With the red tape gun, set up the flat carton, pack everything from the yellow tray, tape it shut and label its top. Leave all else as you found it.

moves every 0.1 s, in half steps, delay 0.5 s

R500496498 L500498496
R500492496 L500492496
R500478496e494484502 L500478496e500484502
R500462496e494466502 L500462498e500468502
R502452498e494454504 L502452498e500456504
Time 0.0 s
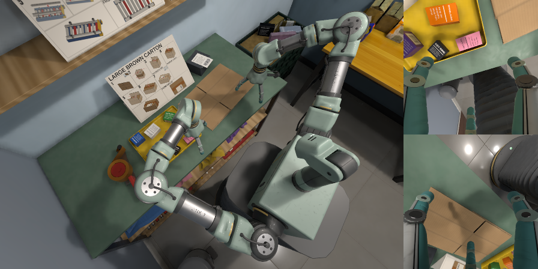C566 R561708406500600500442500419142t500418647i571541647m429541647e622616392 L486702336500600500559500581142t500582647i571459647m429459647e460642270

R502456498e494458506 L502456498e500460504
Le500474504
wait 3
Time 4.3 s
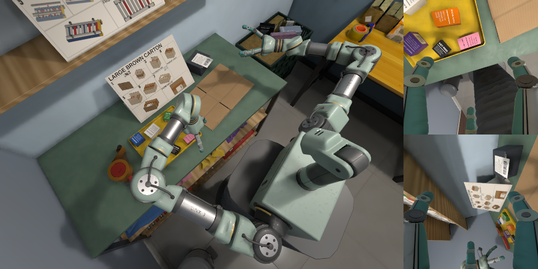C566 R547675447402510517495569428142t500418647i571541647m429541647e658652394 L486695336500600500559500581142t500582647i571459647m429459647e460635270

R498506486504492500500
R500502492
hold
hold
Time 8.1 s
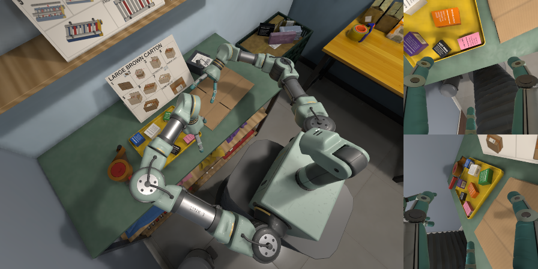C566 R489704400442548434536588532142t500418647i571541647m429541647e591680411 L485695336500600500559500581142t500582647i571459647m429459647e460635270

hold
R498466494t500502500i498499500m502499500 L470506464504496498500t500497500i498501500m502501500
R494442492502500500500t500505500i496498500m504498500 L438514430506494498500t500489500i490506500m510506500
R494440492i496498500m504498500 L410522398508490496500t500488500i490506500m510506500
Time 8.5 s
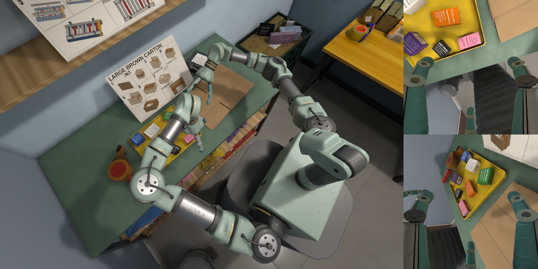C566 R484705397449557436536582544142t500418647i571541647m429541647e581677410 L486695336500600500559500581142t500582647i571459647m429459647e460635270

Rt500504500i496498500m504498500 L400526384508490494500t500490500i490506500m510506500
R498480494t500503500i496498500m504498500 L398528382510488494500t500493500i491505500m509505500
Rt500503500i496498500m504498500 L400528382508488494500t500494500i490505500m510505500
Rt500503500i497498500m503498500 L400528384508488496500t500495500i490505500m510505500
Rt500503500i497498500m503498500 L400526384508488496500t500494500i491506500m509506500
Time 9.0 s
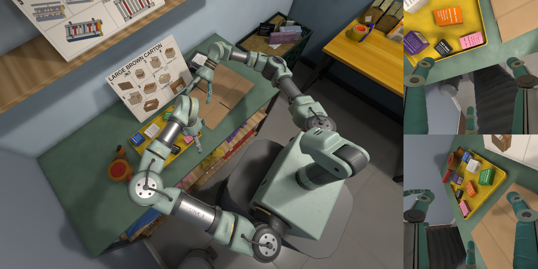C566 R484702397449557436536582544142t500420647i569540647m431540647e580676410 L483695333500600501558499582140t500578647i568461647m432461647e458636266

Rt500503500i497498500m503498500 L398528382508488496500t500493500i490506500m510506500
Rt500503500i497498500m503498500 L398528382510488496500t500492500i490506500m510506500
R502498496t500503500i497498500m503498500 L398528382510488496500t500492500i490506500m510506500
Rt500503500i497498500m503498500 L398526384510490496500t500492500i490506500m510506500
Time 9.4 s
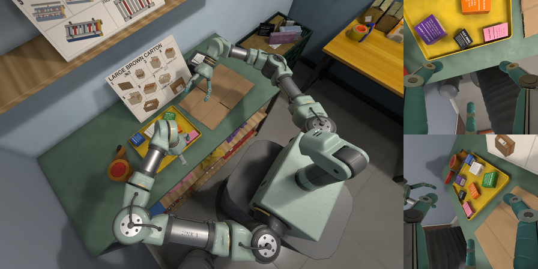C566 R483697397449558436536582545131t500425647i563537647m437537647e580673410 L467700316503600506553493585113t500566647i555468647m445468647e451641243

Rt500503500i497498500m503498500 L398526384508490496500t500492500i491505500m509505500
Rt500503500i497498500m503498500 L404526390508490496500t500492500i495503500m505503500
Rt500503500i497498500m503498500 L430518418t500489500i496502500m504502500
Rt500503500i497498500m503498500 L460510450502494498500t500488500
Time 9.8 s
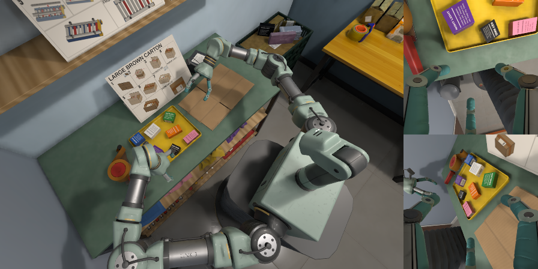C566 R483697397449557436536582545123t500429647i560535647m440535647e580673410 L451704299505599511547488587090t500558647i543475647m457475647e450646221

Rt500503500i497498500m503498500 Lt500492499i488507497m512507497
Rt500503500i497498500m503498500 Lt500497500i499501500m501500500
Rt500503500i496498500m504498500 Lt500498500i501499500m499499500
Rt500503500i496498500m504498500 Lt500499500i505497501
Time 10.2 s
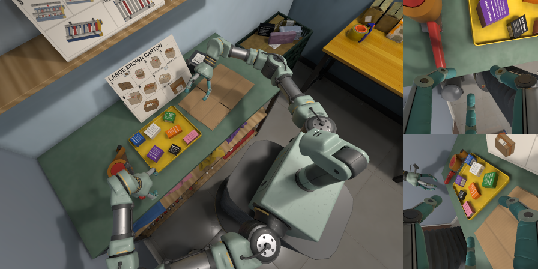C566 R483697396449557436536582545115t500433647i556532647m444532647e580673410 L435709281507598516542482589067t500548647i533481647m467481647e453652204

Rt500503500i496498500m504498500
Rt500504500i496498500m504498500
Ri496498500m504498500 L504496500
R504496500t500504500i496498500m504498500 L504494500
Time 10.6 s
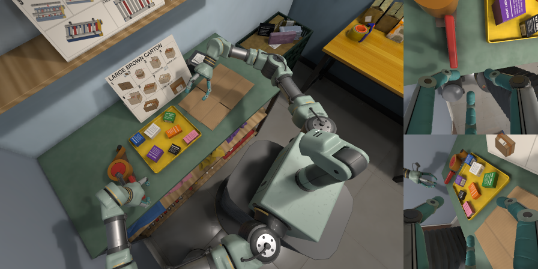C566 R483697396449558436536582545107t500437647i553530647m447530647e580673410 L430710275508598518539481590049t500537646i526485646m474485646e455653200

Rt500503500i496498500m504498500
Rt500504500i496498500m504498500
Rt500504500i496498500m504498500
Ri496497500m504497500
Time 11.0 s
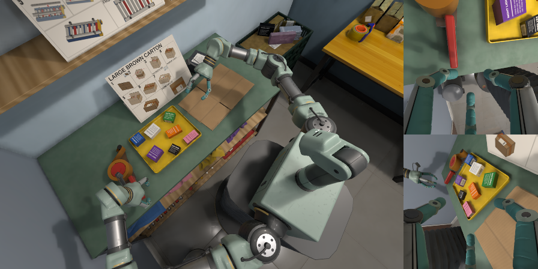C566 R483697396449557436536582545098t500441647i549528647m451528647e580673410 L430710275508598517539481590056t500536647i531482647m469482647e455653200

Rt500504500i496497500m504497500
Rt500504500i496497500m504497500
Rt500504500i496498500m504498500
Rt500505500i495498500m505498500 B501496497
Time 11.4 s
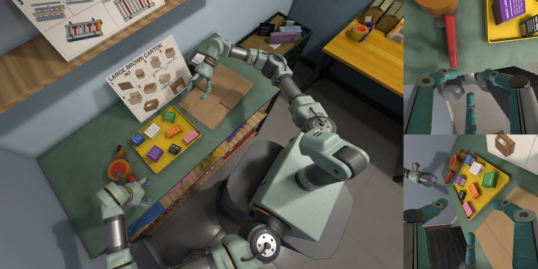C566 R483697397449557436536582545089t500445647i544526647m456526647e580673410 L430710275508598517539481590056t500536647i531482647m469482647e455653200

Rt500505500i495498500m505498500 B503486492
Rt500505500i495497500m505497500 B505474485
R508502510t500505500i495497500m505497500 B506462478
Rt500505500i495497500m505497500 B508451472
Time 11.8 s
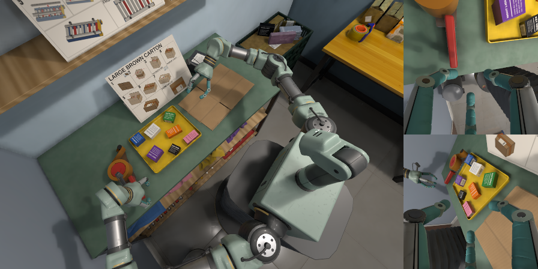C566 R483697397449557436536582545079t500450647i540523647m460523647e580673410 L430710275508598517539481590056t500536647i531482647m469482647e455653200

Rt500505500i495497500m505497500 B509442467
Rt500506500i495497500m505497500 B510437464
Rt500506500i495497500m505497500 B510433461
Rt500506500i495497500m505497500 B511432460
